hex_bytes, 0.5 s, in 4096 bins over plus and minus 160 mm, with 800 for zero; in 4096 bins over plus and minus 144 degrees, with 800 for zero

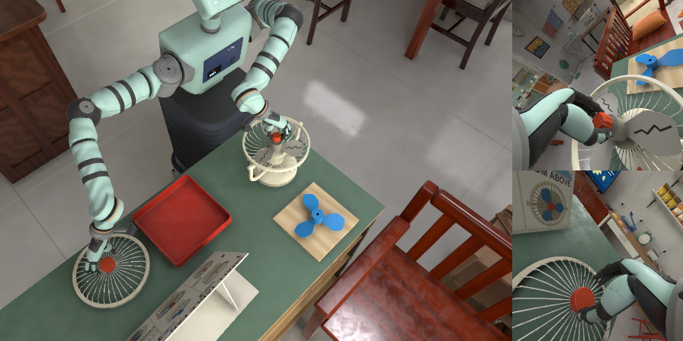R -441 1138 387, 0 100 0, -54 0 -84, 57, tips 13 5 105, 18 74 106, 3 75 106. L 75 1041 779, 0 100 1, -100 0 2, 24, tips 13 -21 104, 18 -58 106, 4 -58 105. Base. Camera 1230, 1 85 53, 100 -1 0

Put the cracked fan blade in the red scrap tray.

8BB6027478027FE7B44C58017E08017F38068008007EF8007E78116B2802805806E22800800800800800800800800800800800800
